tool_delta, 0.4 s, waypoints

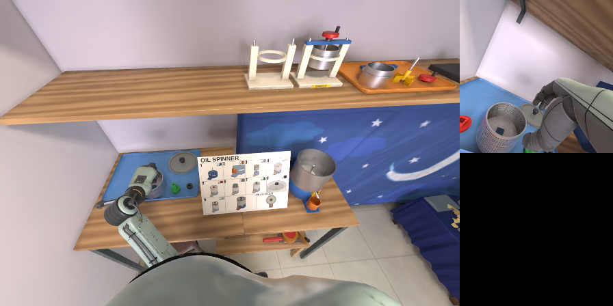R -364 655 434, -11 90 42, 7 -41 91, 66, tips 19 14 149, 31 98 150, 8 98 150, -14 49 79. Base. Head -30 47. Camera 1628, 0 73 68, 100 0 0

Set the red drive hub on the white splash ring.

R636490586536495485499t500500500i500500500m500500500r500500500
